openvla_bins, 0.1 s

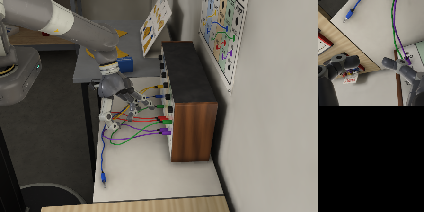R -115 59 1068, 22 94 27, 54 -34 77, 43, tips 0 -34 158, 30 124 157, 0 32 160, -30 125 156. Camera 835, 3 -82 -57

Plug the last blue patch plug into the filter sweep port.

119 133 124 130 149 136 72 128 128 128 128 128 128 128 128 128 128 128 128
